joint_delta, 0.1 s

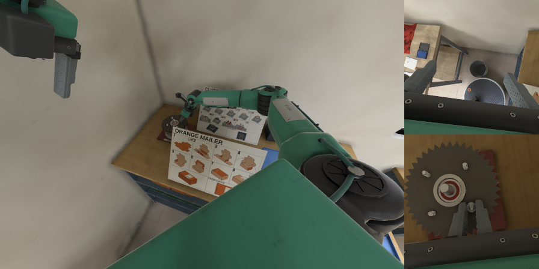R joints 74 41 -93 73 -93 46 -10, 760 -253 113, 36 32 -88, 66 -75 0, 14. L joints 151 15 -105 106 134 -115 -66, 379 99 618, 10 59 -80, 64 -66 -40, 110. Torso joints 806. Base. Head -30 49. Camera 124 -40 714, 57 -33 -75, -50 -87 0

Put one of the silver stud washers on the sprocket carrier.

R499500500500501500499510 B500500500 E501500
